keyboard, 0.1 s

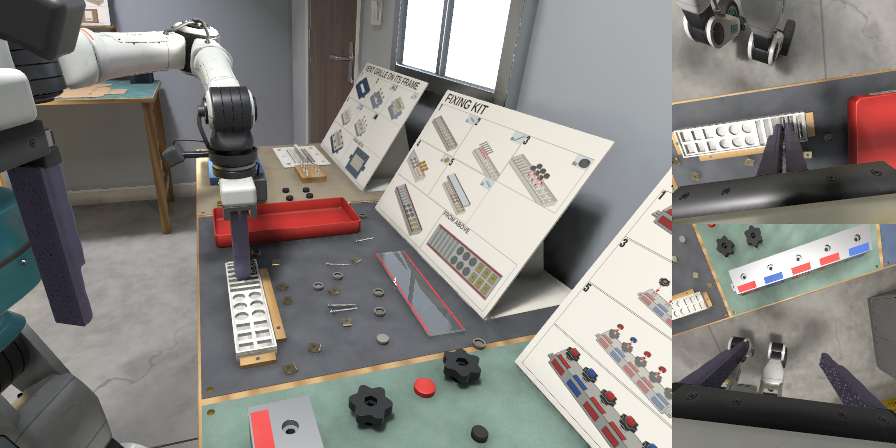R -197 198 189, 0 100 0, -16 0 -99, 128. L -145 387 619, 0 100 0, -28 0 96, 6. Base. Camera 412, 1 44 90, 100 -3 0

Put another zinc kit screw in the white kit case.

L> z8
